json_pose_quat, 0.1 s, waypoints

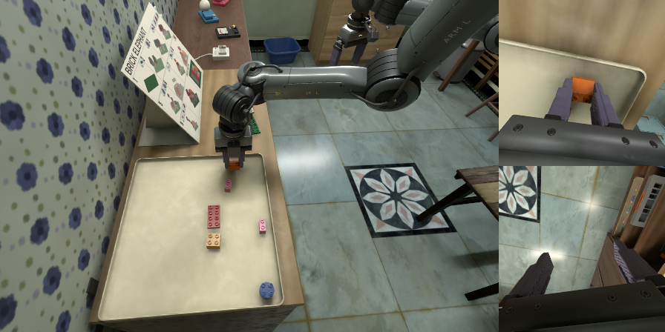R 463 6 127, 0 0 -100, 0 100 0, 94. L 287 527 34, 0 0 -100, -36 -93 0, 30. Base. Camera -139 708 609, 54 -29 -79, -45 -89 3
{"right": {"position": [0.463, 0.006, 0.127], "rotation": [0.000, 0.000, 1.000, 0.000], "gripper": 0.094}, "left": {"position": [0.287, 0.527, 0.034], "rotation": [0.002, -0.983, 0.184, 0.000], "gripper": 0.030}, "base": [0.000, 0.000, 0.000]}

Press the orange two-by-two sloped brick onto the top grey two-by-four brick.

{"right": {"position": [0.463, 0.007, 0.127]}, "left": {"position": [0.300, 0.517, 0.069], "rotation": [0.001, -0.946, 0.324, 0.001], "gripper": 0.000}}
